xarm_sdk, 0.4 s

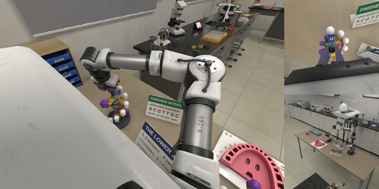R 469 497 243, 30 14 -94, 41 -91 -1, 21. Base. Head 44 43. Camera 230 58 661, 53 51 -68, 69 -72 0
arm.set_servo_cartesian([468.8, 496.5, 242.6, -179.7, -19.5, 24.4])
arm.set_gripper_position(160)
base.move(0.0, 0.0, 0.0)
head.move(43.8, 43.0)

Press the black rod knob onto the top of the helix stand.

arm.set_servo_cartesian([468.1, 495.8, 243.6, -179.7, -19.5, 24.4])
arm.set_gripper_position(276)
base.move(0.0, 0.1, 0.0)
